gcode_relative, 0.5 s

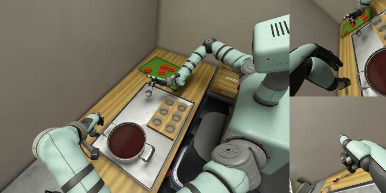R 520 -12 211, 4 100 6, 99 -5 9, 0, tips 46 84 65, 19 39 49, 4 40 50. L 521 358 308, 10 -14 -98, -37 91 -17, 27, tips 12 -19 105, 17 -58 105, 4 -59 105. Base. Camera 238 466 772, 36 -54 -76, -84 -54 -2

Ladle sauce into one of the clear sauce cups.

T1 G91 G1 X-43.9 Y65.8 Z32.9 A1.1 B-0.2 C20.1 S0.0
T1 M100 (thumb) 8.2 -3.7 1.8
T1 M100 (index) -0.1 -1.5 -1.8
T1 M100 (middle) 0.0 -1.7 -3.2
T2 G91 G1 X0.0 Y0.0 Z0.0 A0.0 B0.0 C0.0 S26.2
